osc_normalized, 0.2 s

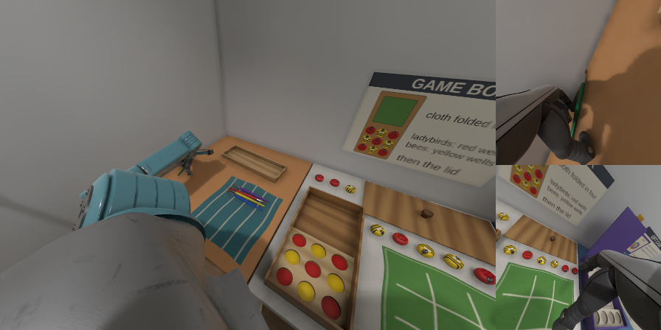R 571 -101 207, 0 0 -100, 100 0 0, 96, tips 15 -12 123, 21 106 124, 4 106 125. L 186 741 -3, -21 -1 -98, 8 -100 0, 29, tips 16 -17 107, 16 -77 107, 6 -44 74. Base. Head 60 38. Camera 139 74 506, 39 68 -62, 86 -50 0

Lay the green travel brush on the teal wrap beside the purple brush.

[0.000, 0.000, 0.000, 0.000, 0.000, 0.000, -1.00, 0.000, 0.000, 0.000, 0.000, 0.000, 0.000, 0.000, 0.000, 0.000, 0.001, -0.003, -0.004, 0.000, 0.000, 0.000, 0.54, 0.001, -0.021, 0.001, 0.002, 0.016, 0.003, 0.000, 0.000, 0.000, 0.000, 0.000, 0.000, 0.000, 0.000]
